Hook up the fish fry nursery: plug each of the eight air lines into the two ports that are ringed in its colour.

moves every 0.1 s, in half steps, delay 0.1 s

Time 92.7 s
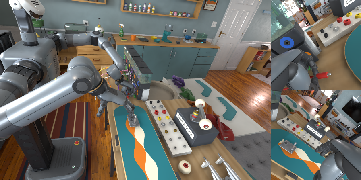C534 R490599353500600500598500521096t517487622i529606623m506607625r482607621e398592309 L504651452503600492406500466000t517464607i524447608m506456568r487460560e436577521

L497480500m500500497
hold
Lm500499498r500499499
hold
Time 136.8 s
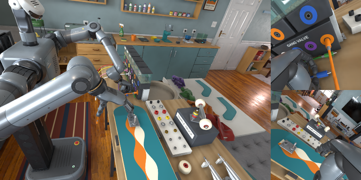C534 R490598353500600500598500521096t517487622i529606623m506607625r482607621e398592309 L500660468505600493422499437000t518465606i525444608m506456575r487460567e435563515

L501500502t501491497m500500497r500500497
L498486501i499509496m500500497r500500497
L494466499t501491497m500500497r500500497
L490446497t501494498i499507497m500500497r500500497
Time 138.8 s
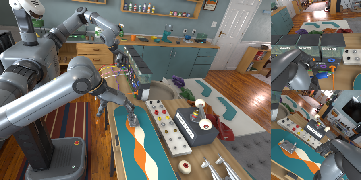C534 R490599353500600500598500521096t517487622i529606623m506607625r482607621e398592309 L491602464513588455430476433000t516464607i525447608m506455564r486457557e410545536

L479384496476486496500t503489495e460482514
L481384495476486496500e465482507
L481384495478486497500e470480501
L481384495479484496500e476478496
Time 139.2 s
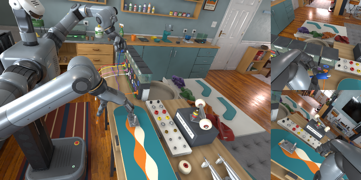C534 R490599353500600500598500521096t517487622i529606623m506607625r482607621e398592309 L486576463521578441436465431000t516463607i524447609m506455564r486457557e401541539

L481386495479484496500e481478492
L478390495480482498500e483476488
L471396492480480498500t502492497i499508496e483474485
L456412489482476499500t502494498i499507497m500500499e478472485
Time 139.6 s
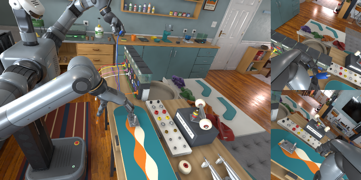C534 R490599353500600500598500521096t517487622i529606623m506607625r482607621e398592309 L482550462531568433445456429000t516463607i524447609m506455564r486457557e397536538

L438434486486470501500t502495498i499505497
L422458482490462503500t503493497i500507496
L410484480492458506500t503492497i500508495
L413514480496456508500t503491496i499509494
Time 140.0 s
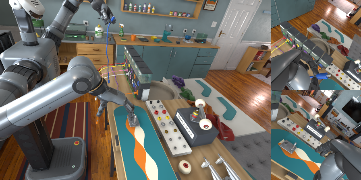C534 R490599353500600500598500521096t517487622i529606623m506607625r482607621e398591309 L468537459547562437465447423000t516464607i524447609m506455563r486457557e391531535

L428544486499456508500t503490496i499510494e477476480
L449570494502456509500t503489495i499511493e485480481
L471592502505460509500t503488495e502488483
L488608507505462509500e515492483
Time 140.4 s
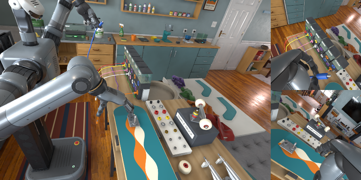C534 R490598353500600500598500521096t517487622i529606623m506607625r482607621e398592309 L455544457560564452491446416000t516463607i524447609m506455563r486457557e385526532

L497618510505464509500i499511493e525492480
L503620510506464508500e531492475
L504622512506466508500e539494469
L507620512506468508500e547498466
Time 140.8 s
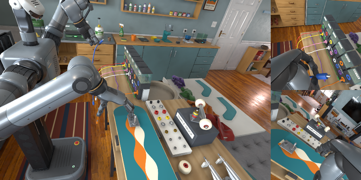C534 R490598353500600500598500521096t517487622i529606623m506607625r482607621e398591309 L454569460567569473518450416000t515463607i524447609m506455563r486457557e390525528

L513616513506470508500e554502462
L521612514507474509500e560508460
L531608514507480509500e563516460
L540602515507484509500e563524463
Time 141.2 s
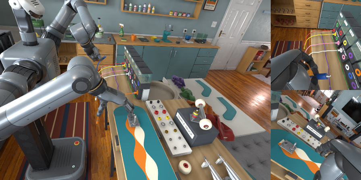C534 R490598353500600500598500521096t517487622i529606623m506607625r482607621e398591309 L457595463567574493540456419000t515463607i524447609m506455563r486457557e402525519

L545596518509488511500e562530466
L549594517510492510500e561534467
L552594517509492508500e558540467
L552590517507492509500e555546469
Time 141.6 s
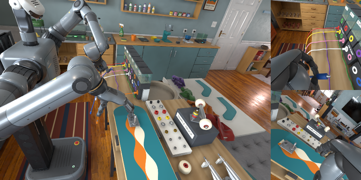C534 R490599353500600500598500521096t517487622i529606623m506607625r482607621e398591309 L467619467561579506551466421000t515463607i524447609m506455563r486457557e417532511

L554586516506494508500
L555582518505496506500
L553576519504496505500
L555568521502496503500
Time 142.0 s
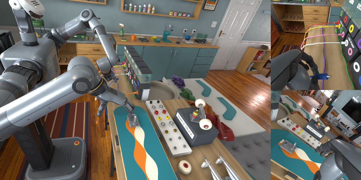C534 R490599353500600500598500521096t517487622i529606623m506607625r482607621e398592309 L479637471555582513557473422000t515463607i524447609m506455563r486457557e429544504

L556560519
L553552519
L546546517499500498500
L537536514
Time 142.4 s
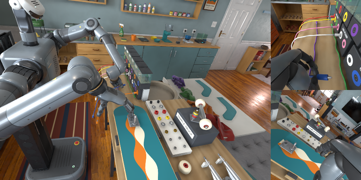C534 R490599353500600500598500521096t517487622i529606623m506607625r482607621e398592309 L491650475554583514559475423000t515463607i524447609m506455563r486457557e436555501

L525524509
L514512504
hold
hold
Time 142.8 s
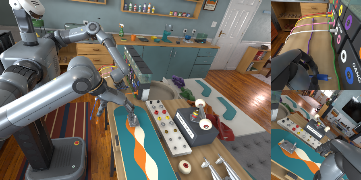C534 R490599353500600500598500521096t517487622i529606623m506607625r482607621e398592309 L496654477555583514559474423000t515463607i524447609m506455563r486457557e438560500

hold
hold
hold
hold
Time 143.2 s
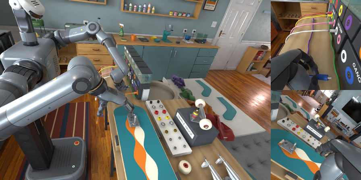C534 R490599353500600500598500521096t517487622i529606623m506607625r482607621e398592309 L496654477555583514559474423000t515463607i524447609m506455563r486457557e438560500

hold
hold
hold
hold
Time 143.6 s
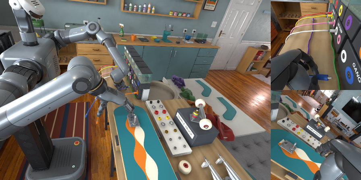C534 R490599353500600500598500521096t517487622i529606623m506607625r482607621e398592309 L496654477555583514559474423000t515463607i524447609m506455563r486457557e438560500

hold
hold
hold
L519500508494492499500
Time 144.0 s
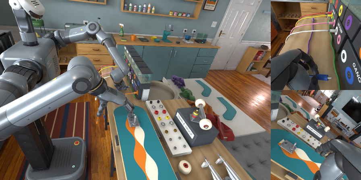C534 R490599353500600500598500521096t517487622i529606623m506607625r482607621e398592309 L496654477555583514559474423000t515463607i524447609m506455563r486457557e438560500

L534496514490484497500
L534496514490486497500
L526498510493492498500
L518500506
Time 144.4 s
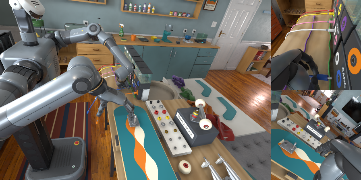C534 R490599353500600500598500521096t517487622i529606623m506607625r482607621e398592309 L501653479554583514564470430000t515463607i524447609m506455563r486457557e439562502

L511500504500498500500
L510502503
L510502503
L507494502
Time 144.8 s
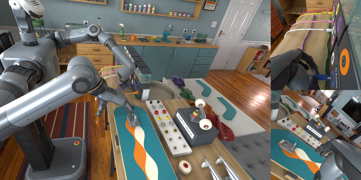C534 R490599353500600500598500521096t517487622i529606623m506607625r482607621e398592309 L505653480554583514566469432000t515463607i524447609m506455563r486457557e439564502

L503488500
L503486500
L503486500
L504488499
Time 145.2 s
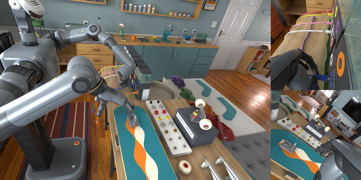C534 R490598353500600500598500521096t517487622i529606623m506607625r482607621e398592309 L505651480554583514566469432000t514462607i524447610m506455563r486457557e439563502

L506492501i499513492
hold
hold
Lt505489494i499514491
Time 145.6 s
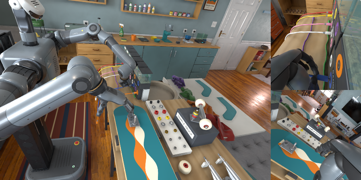C534 R490598353500600500598500521096t517487622i529606623m506607625r482607621e398592309 L505649480554583514566469432000t514462607i524447610m506455563r486457557e439562502

hold
hold
hold
hold
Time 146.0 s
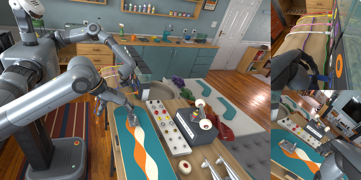C534 R490598353500600500598500521096t517487622i529606623m506607625r482607621e398592309 L505649480554583514566469432000t514462607i524447611m506455563r486457557e439562502

hold
hold
hold
hold
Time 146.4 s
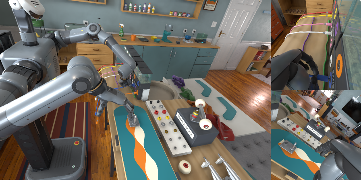C534 R490598353500600500598500521096t517487622i529606623m506607625r482607621e398592309 L505649480554583514566469432000t514462607i524447611m506455563r486457557e439562502

hold
hold
hold
hold
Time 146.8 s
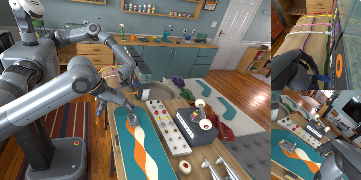C534 R490598353500600500598500521096t517487622i529606623m506607625r482607621e398592309 L505649480554583514566469432000t514462607i524447611m506455563r486457557e439562502

hold
hold
hold
hold
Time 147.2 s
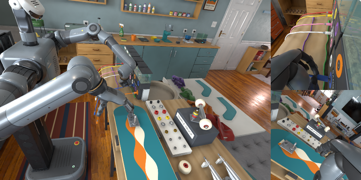C534 R490598353500600500598500521096t517487622i529606623m506607625r482607621e398592309 L505649480554583514566469432000t514462607i524447611m506455563r486457557e439562502

hold
L509496498
L513494497
L519496498
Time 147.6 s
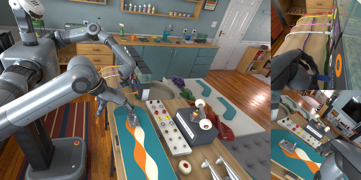C534 R490598353500600500598500521096t517487622i529606623m506607625r482607621e398592309 L505649480554583514566469432000t514462607i524446611m506455563r486457557e439562502

L523500500
L526502500
L524504501
L525502503
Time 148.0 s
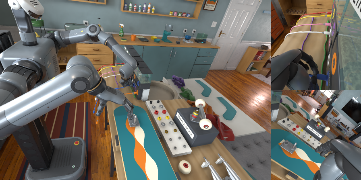C534 R490598353500600500598500521096t517487622i529606623m506607625r482607621e398592309 L507649480553583515567470432000t514461607i525446611m506455563r486457557e439564501

L524500501
L514500502
L506502501
L500502500
